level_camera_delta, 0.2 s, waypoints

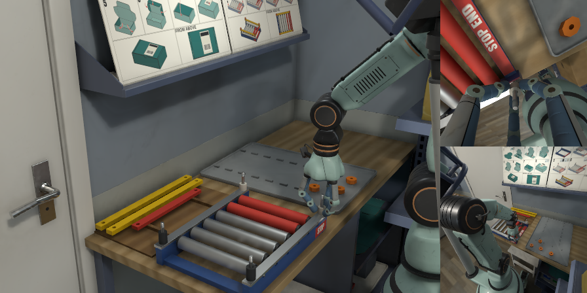R 244 609 1124, 0 100 2, 99 0 -11, 20, tips 0 -16 146, 17 9 146, -16 10 146. Base. Camera 1527, 0 37 93, 100 1 0

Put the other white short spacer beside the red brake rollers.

R500500500500500500504t500496501i499500500m499501500 B500500500
